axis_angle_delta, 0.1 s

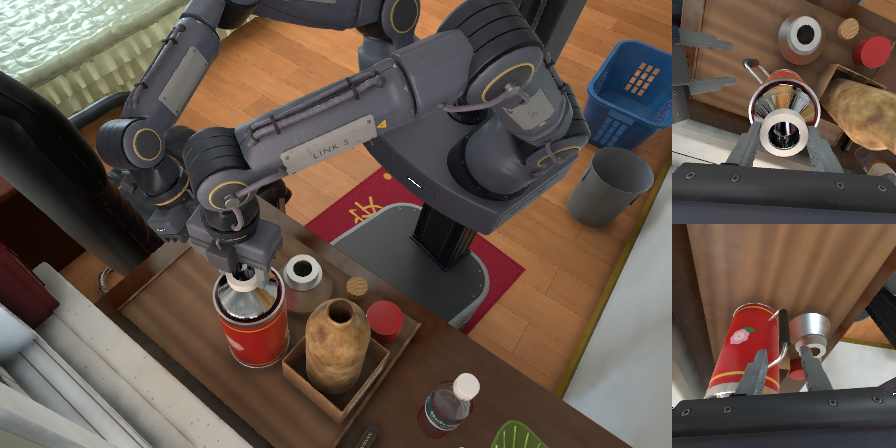R 587 -14 196, -23 37 -90, -84 -54 0, 38. L 597 101 276, 0 0 -100, -50 87 0, 52. Base. Camera 724 427 889, -38 -42 -82, -78 62 5

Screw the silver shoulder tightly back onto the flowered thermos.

right position: 0.0 0.0 0.0
left position: 0.0 0.0 -0.1; gripper: 6.5
base: 0.0 0.0 0.0
